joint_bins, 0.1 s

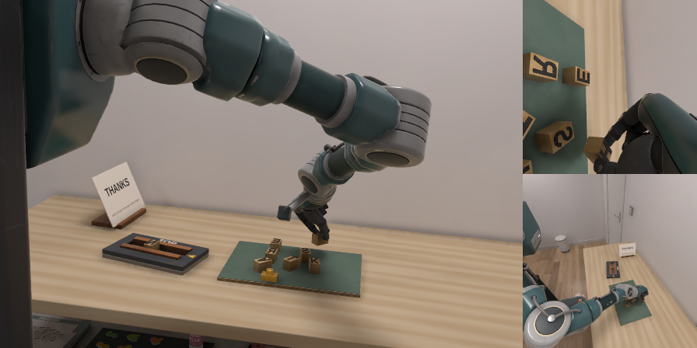R joints 56 54 -84 78 36 -22 1, 652 -317 909, 39 -39 -83, 72 70 1, 7, tips 15 31 124, 15 61 125, 6 44 69, -10 40 61, -21 40 55. Torso joints 840. Base. Camera -622 -398 1363, 95 16 -25, 18 -98 5

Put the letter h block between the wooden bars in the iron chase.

129 129 127 137 128 124 126 0 128 128 128 128 128 128 128 128 128 128 128 128 127 128 127 128 128 128 128
